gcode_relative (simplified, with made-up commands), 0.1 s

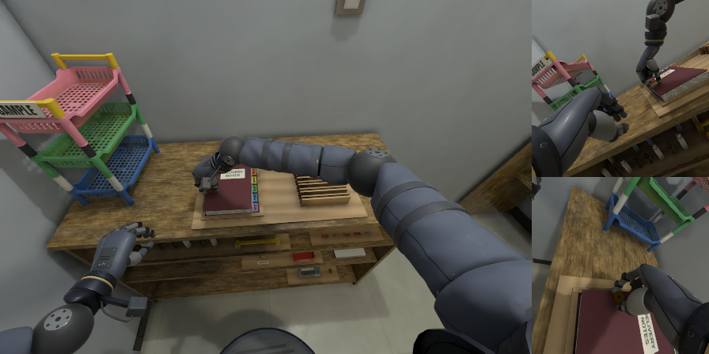R 580 111 63, 0 0 -100, 53 85 1, 1, tips 3 36 125, 27 59 125, 7 45 69, -10 42 62, -22 41 56. L 406 247 102, 55 -14 -82, -83 4 -56, 8, tips 15 -35 124, 21 -58 126, 4 -58 125, -12 -59 122, -28 -61 109. Base. Head -8 48. Camera 128 -10 612, 66 -9 -75, -13 -99 0

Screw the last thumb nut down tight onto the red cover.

T1 G91 G1 X0.0 Y0.0 Z0.0 A0.0 B0.0 C0.0 S0.0
T1 M100 (thumb) 1.9 -0.1 -1.3
T1 M100 (index) -1.4 0.9 -0.5
